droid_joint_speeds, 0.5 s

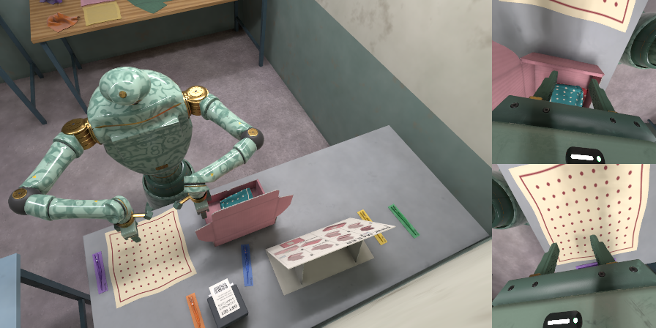R joints 109 40 -99 110 -117 101 -51, 471 -163 942, 0 0 -100, 100 -3 0, 60. L joints 100 30 -88 104 126 -112 18, 478 105 942, -1 -1 -100, -100 4 0, 60. Torso joints 266. Base. Camera 1004 67 2039, -50 22 -84, 39 92 1

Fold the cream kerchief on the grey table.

[0.00, 0.00, 0.00, 0.00, 0.00, 0.00, 0.00, 0.46, 0.00, 0.00, 0.00, 0.00, 0.00, 0.00, 0.00, 0.45, 0.000, 0.009, -0.220, -0.002]
